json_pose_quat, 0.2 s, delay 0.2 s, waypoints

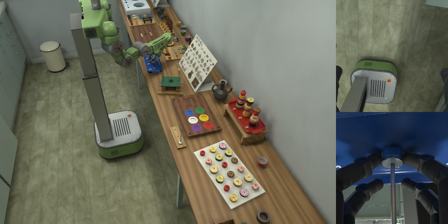R 409 119 885, -57 8 -82, -15 -99 0, 22, tips 19 -18 147, 18 20 147, -18 20 147, -18 -20 147. L 95 751 932, 0 0 -100, 100 10 0, 126, tips 18 74 147, 18 -74 147, -18 -74 147, -18 74 147. Base. Camera 4 -1731 2141, 20 67 -71, 96 -29 0
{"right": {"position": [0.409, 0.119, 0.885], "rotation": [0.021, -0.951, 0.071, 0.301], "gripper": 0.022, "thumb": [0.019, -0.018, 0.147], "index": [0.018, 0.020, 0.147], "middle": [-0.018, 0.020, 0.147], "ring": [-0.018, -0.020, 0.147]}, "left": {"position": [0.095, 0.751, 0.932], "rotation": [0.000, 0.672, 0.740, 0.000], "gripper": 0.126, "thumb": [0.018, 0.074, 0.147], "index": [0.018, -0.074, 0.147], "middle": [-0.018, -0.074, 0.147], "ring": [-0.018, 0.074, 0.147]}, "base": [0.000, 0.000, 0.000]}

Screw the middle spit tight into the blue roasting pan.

{"right": {"rotation": [0.022, -0.951, 0.074, 0.299], "gripper": 0.005, "thumb": [0.019, -0.011, 0.144], "index": [0.018, 0.010, 0.144], "middle": [-0.018, 0.007, 0.143], "ring": [-0.018, -0.009, 0.143]}, "left": {"position": [0.095, 0.750, 0.934], "rotation": [0.002, 0.673, 0.739, 0.001]}}
